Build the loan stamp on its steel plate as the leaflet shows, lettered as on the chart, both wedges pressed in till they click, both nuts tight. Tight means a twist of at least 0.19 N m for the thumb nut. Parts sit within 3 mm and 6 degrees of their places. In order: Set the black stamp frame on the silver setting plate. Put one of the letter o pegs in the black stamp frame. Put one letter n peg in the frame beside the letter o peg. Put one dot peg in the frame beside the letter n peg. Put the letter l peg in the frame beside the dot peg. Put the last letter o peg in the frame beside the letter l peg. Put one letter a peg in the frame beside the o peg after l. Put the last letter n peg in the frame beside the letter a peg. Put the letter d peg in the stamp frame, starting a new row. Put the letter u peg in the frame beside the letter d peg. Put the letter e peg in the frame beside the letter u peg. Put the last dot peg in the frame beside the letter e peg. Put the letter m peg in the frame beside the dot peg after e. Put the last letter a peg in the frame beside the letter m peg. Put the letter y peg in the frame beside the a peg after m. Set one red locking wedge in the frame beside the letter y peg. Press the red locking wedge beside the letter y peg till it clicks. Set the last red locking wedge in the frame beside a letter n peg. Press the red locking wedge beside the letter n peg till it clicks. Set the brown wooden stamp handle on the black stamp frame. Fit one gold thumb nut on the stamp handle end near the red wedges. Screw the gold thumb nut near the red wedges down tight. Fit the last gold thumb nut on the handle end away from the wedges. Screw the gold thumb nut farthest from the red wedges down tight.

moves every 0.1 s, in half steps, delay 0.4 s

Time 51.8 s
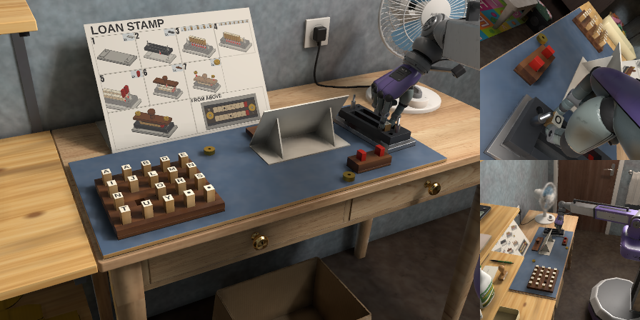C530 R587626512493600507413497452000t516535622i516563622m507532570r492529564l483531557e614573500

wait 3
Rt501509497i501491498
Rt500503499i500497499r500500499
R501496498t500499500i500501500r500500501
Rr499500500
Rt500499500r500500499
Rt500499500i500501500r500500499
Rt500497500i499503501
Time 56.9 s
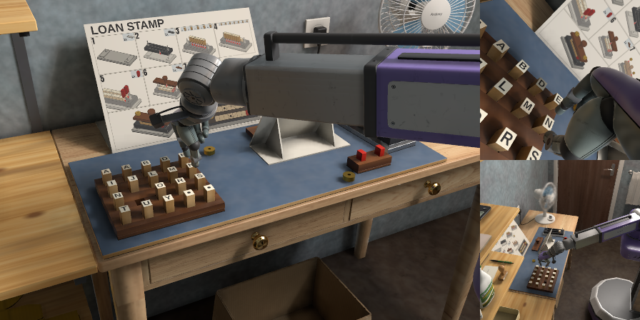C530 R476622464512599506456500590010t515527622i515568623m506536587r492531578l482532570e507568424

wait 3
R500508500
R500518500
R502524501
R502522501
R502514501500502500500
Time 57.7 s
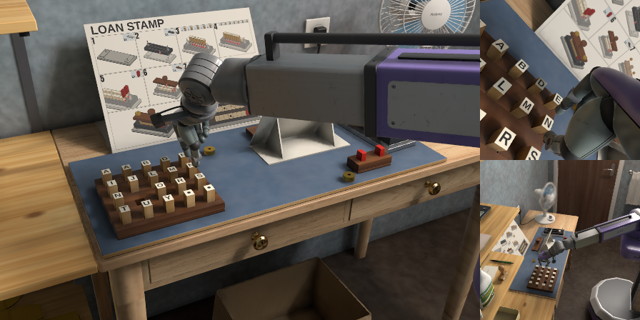C530 R476623464512599506456500590010t515527622i515568623m506536587r492531578l482532570e507568425

hold
hold
hold
Rt500503500i500496499
Rt500505500i500495499
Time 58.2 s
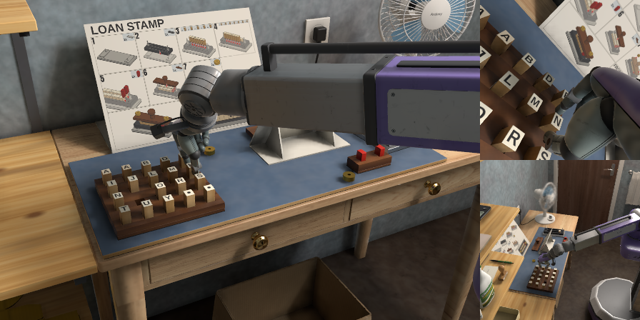C530 R476628464513599506457500590010t515527622i515568623m506536587r492531578l482532570e507573425

Ri500497500
Rt500504500i500501500
Rt500504500i500501500
Rt500504500i500498500
Rt500504500
Rt500500499i500502500
Rt501505498i501497500m500500498r500500498l501500499
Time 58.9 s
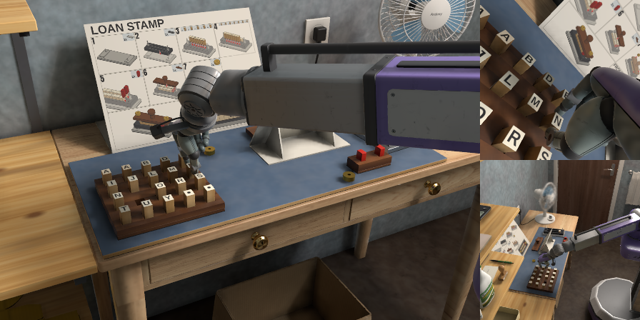C530 R476628464513599506457500590003t515532622i515565623m506536587r492531578l482532570e507573425

Rt501510496i501491498m500498496r500499496l501499496
Rt501512496i501488498m500498496l502499496
Rm500498496r500499496l502499496
Rt502512496i502488497m500498496r500499496l502500496
Rt502513496i502488497m500499496r500499496l501499496
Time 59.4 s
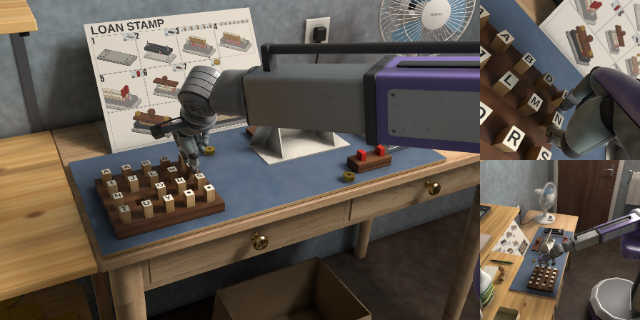C530 R476628464513599506457500590001t515535621i516565623m506536586r492531577l482532570e507573425

Rm500499496r500499496l501499496
Rm500499496r500499496l500499496
Rt501513495i502487497m500499496r500499496
R503492499m500499496r500499496
R503460499m500499496r500499496l500501499
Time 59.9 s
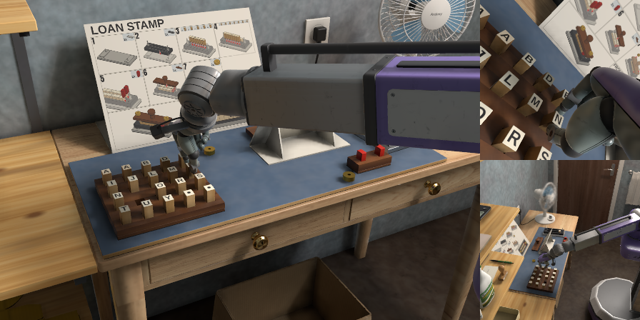C530 R476628464513599506457500590000t515536621i516564622m506533579r492529572l484530562e507573425

R507426503500496500500
R529414514499484497500m500500497r500500497l500501499
R559422526499470497500
R583442536499460497500
R595458543499458497500m500501498r500501498
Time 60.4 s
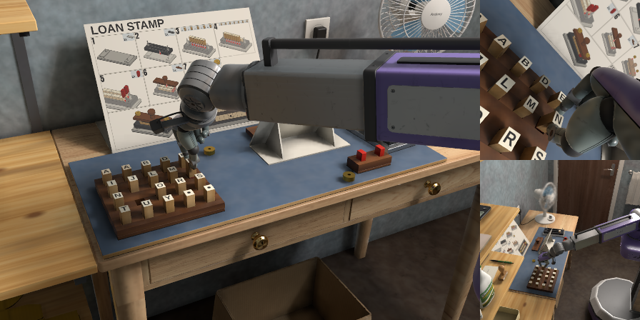C530 R476623464513599506457500590000t515537621i516564623m507532573r492528567l483530558e507571425

R600466547499458497500
R602468548500458496500
R602466548500458496500
R602468548498458495500
R605474549498458495500
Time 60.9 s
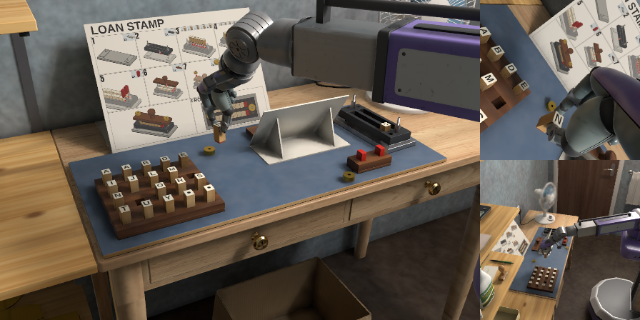C530 R493608472513599509433502575000t515537621i516564623m507532570r492528565l483531557e524556432

R605480549500458496500
R605488549500458496500
R603496548498460495500
R605500549498458495500
R607500550498458495500
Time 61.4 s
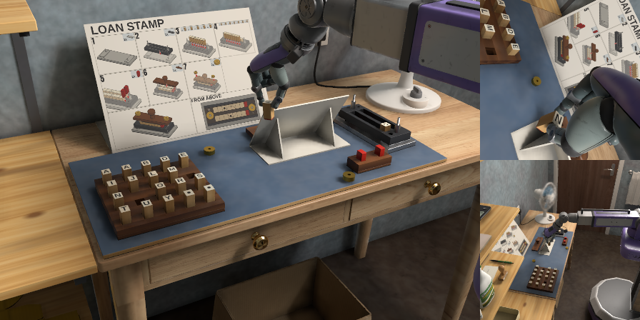C530 R518601484512598513411505546000t515537621i516564623m507533570r492529564l483531557e551549447

R605498549500458496500
R605500549500458496500
R605504549498458495500
R605510549498458495500
R600526547498460495500
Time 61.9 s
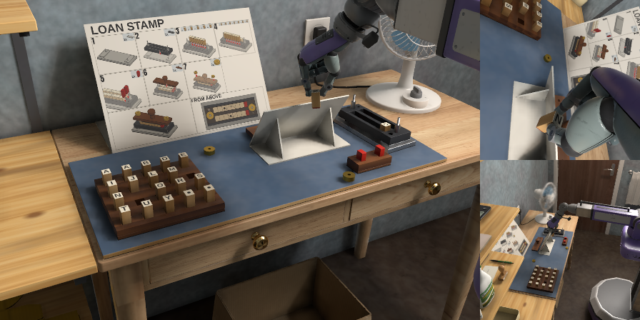C530 R544600497511598516401509512000t515537621i516564623m507533570r492529564l483531557e574548464

R594544545498460495500
R587560540499458493500t503513495r499500498
R580564537499460493500
R557562525500470496500
R533550515499482497500
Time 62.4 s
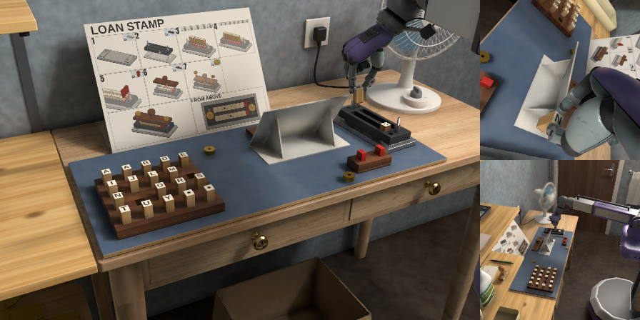C530 R569604509507598518404511476000t515537621i516564623m507533570r492529564l483531557e595549484

R514530503
R504510500501498498500
hold
hold
hold
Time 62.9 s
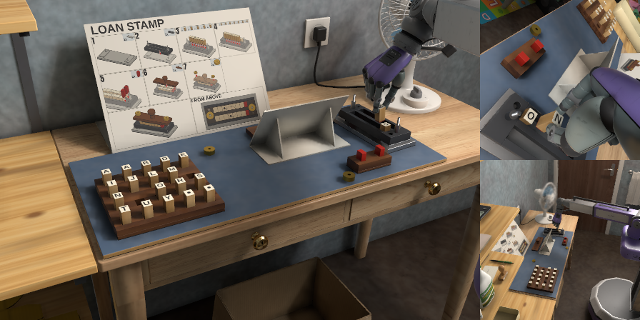C530 R583618516505598519413513452000t516536621i516564623m507533570r492529564l483531557e606561498

hold
hold
R499498497
hold
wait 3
R503504499
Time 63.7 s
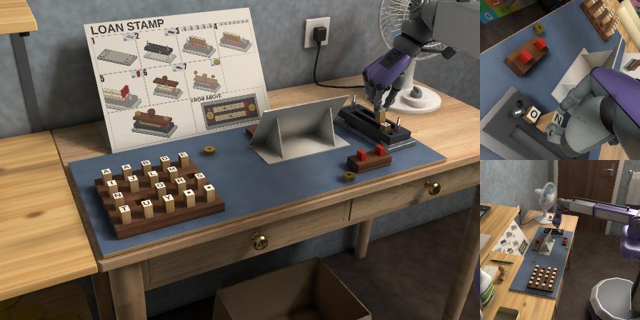C530 R584619516505598519414514452000t516536621i516564623m507533570r492529564l483531557e606563498

R503508499
R503510499
R501506498
R499502497
R495500496498500499500
R495500496496500500500
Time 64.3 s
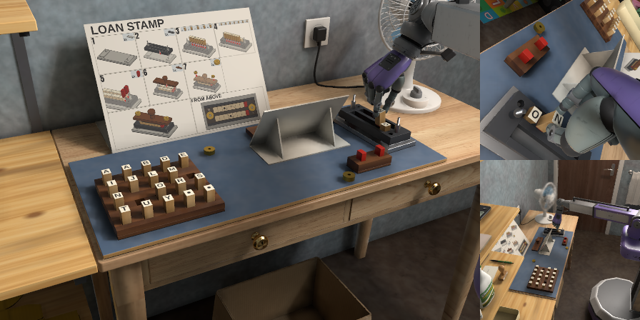C530 R584620516505598519414514452000t516536621i516564623m507533570r492529564l483531557e606563498

R501502498491500507500
R509504504486500514500
R511508505485500516500
R510510502488500514500
R509510499491500511500
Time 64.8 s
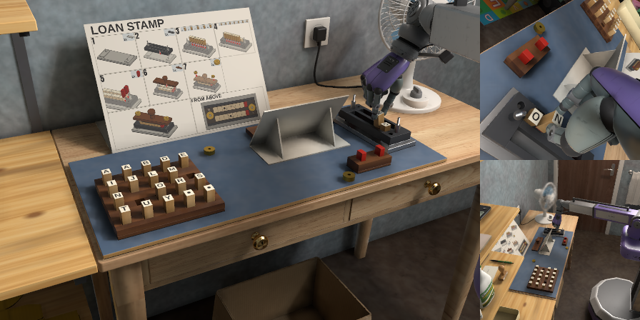C530 R583621515505598517414513451000t516536621i516564623m507533570r492529564l483531557e605565498

R507508499494500509500
R505510498498500506500
R503510497
R503510499t501513495
R501508498
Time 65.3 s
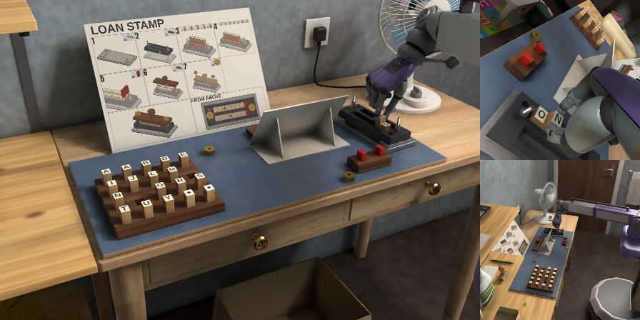C530 R584624516494600507413498451000t516536621i516564623m507533570r492529564l483531557e611570504

hold
R501500498
hold
hold
Rt501508497i501492498r500500499
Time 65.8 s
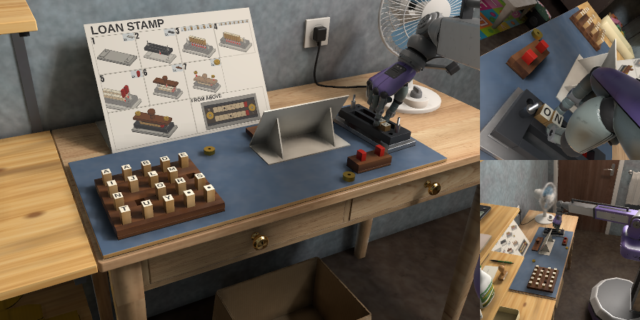C530 R585626515492599506413496451000t516537621i516564623m507533570r492529564l483531557e613573504

Rt500501500i500499500r500500499
Rt500499500i500501500r499500500
Rr499500500
Rt500499500i500501500r500500499
Rt500499500r500500499
Rt500497500i500503500
Ri500502500
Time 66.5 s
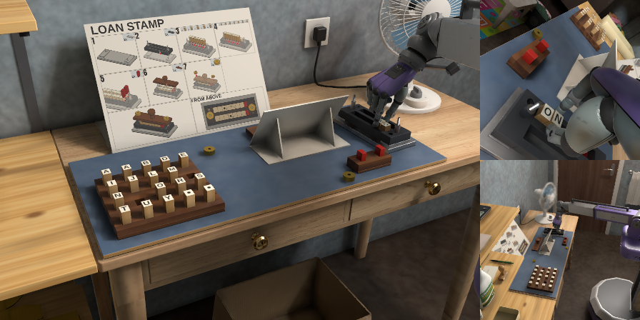C530 R585626515492599506413496451000t515535622i516566623m507533570r492529564l483531557e613573504

Rt500496500i500502500m500500504r500500503l500500504
Rt500495500m500501506r500499505l500500505
Rt500495500i499501500m500502511r500502509l500501509
R501496498i499500500m500501506l500501505
R501490498i499499500m500500507r500501504
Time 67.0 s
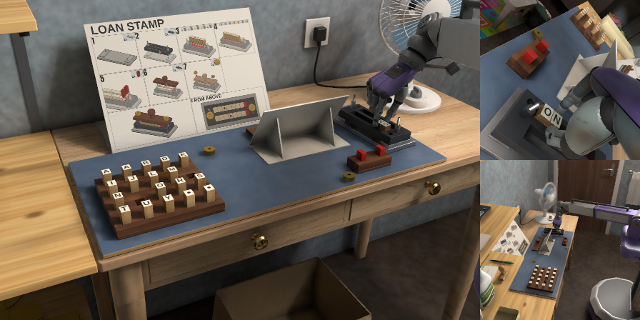C530 R585626515492599506413496451003t515532622i516568623m507533570r492528564l483531557e613573504

R501482498m500501506r499501503l500501502
R492470493500504500500m500502506r499501504l500501505
R467452476500516500500m500501503
R440440456501528498500m499501502l500500504
R423444441501536498500l500500502
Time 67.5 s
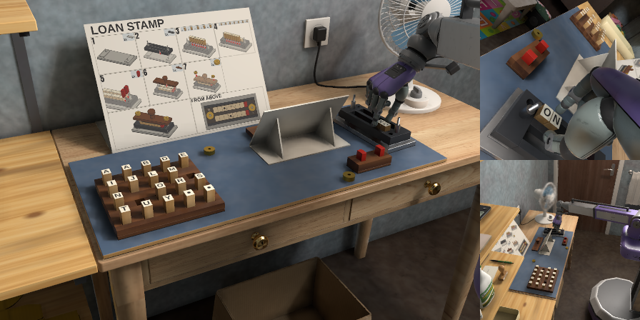C530 R585626515492599506413496451009t515527622i515569623m507534580r492530574l482532565e612572504

R412460434503540499500m500501501
R407476432502542501500
R405490431502542501500
R405498431502540501500
R404504429502542501500
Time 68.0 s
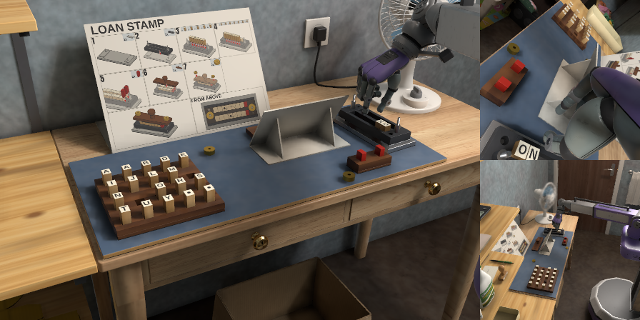C530 R575615508495600508406498466010t515527622i515568623m506536587r491531579l482532570e605563493

R406506429500542500500
R406506429500542500500
R405506431502540501500
R403506430503540499500
R403506430503540499500
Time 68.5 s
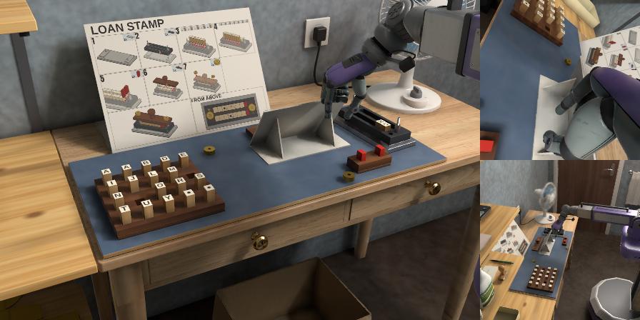C530 R549613490500599510400499505010t515527622i515568623m507536587r491531579l482532570e583560461

R405506431502540501500
R405506431502542501500
R405506431502542501500
R405506431502542501500
R407506432502540501500
